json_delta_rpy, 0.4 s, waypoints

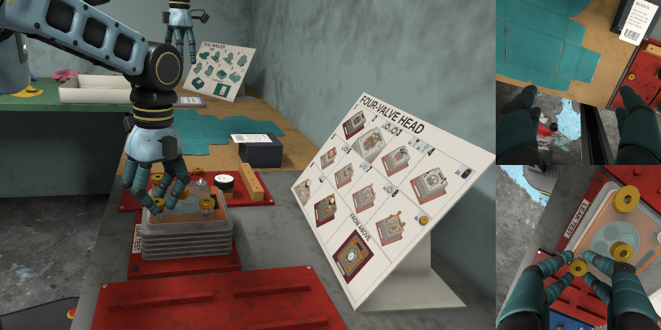R 292 -408 919, 0 0 -100, 96 27 0, 12, tips 19 -14 131, 19 14 131, -19 14 131, -19 -14 131. L 518 134 1090, 0 0 -100, 0 -100 0, 112, tips 19 66 131, 19 -66 131, -19 -66 131, -19 66 131. Base. Camera 155 -934 1213, 47 80 -38, 87 -48 7

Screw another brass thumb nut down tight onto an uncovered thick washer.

{"right": {"position": {"x": -0.3, "y": -0.3, "z": -0.8}, "rotation": {"roll": 0.0, "pitch": 0.1, "yaw": -38.2}, "grip": 0.00, "thumb": {"thumb_x": 0.0, "thumb_y": 7.0, "thumb_z": 0.0}, "index": {"index_x": 0.0, "index_y": -8.4, "index_z": 0.0}, "middle": {"middle_x": 0.0, "middle_y": -7.4, "middle_z": 0.1}, "ring": {"ring_x": 0.0, "ring_y": 6.7, "ring_z": 0.0}}, "left": {"position": {"x": 0.0, "y": -0.1, "z": 0.1}}}
